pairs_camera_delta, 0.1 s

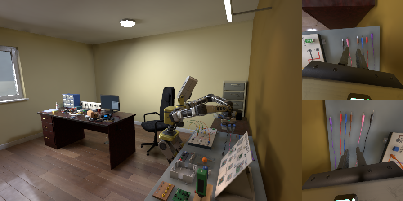R 684 274 1324, 17 99 -3, -96 17 20, 22. L 842 226 1612, 30 90 32, 67 3 -74, 22. Base. Camera 671, -2 -99 -17

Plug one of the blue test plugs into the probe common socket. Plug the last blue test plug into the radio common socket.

R: position x=+15 y=+29 z=-49 rotation rx=-11.1 ry=+4.5 rz=+9.0 | L: position x=+34 y=+30 z=-21 rotation rx=+6.1 ry=-4.3 rz=-3.6 | base forward=+0 left=+0 turn_left=+0.0
